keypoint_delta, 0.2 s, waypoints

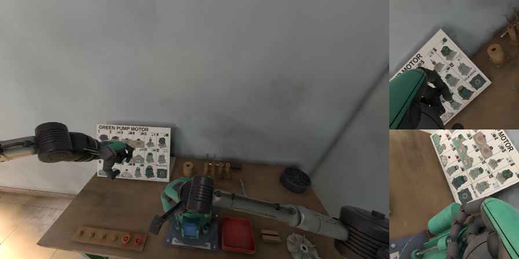R -61 482 246, 1 100 0, -62 1 78, 0, tips 18 36 106, 22 56 108, 7 45 76, -10 41 69, -21 39 62. L -237 376 319, 1 100 1, -26 1 -97, 21, tips 17 -22 106, 17 -72 107, 7 -43 74, -10 -40 66, -21 -39 60. Base. Camera 692, 0 57 82, 100 0 0

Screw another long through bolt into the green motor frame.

R500501500503500496497500503t494498499i501504499m500500499r500500499l500500500 L501500501498500494500501502i500501501m500499499r500500499l501500499 B500500500
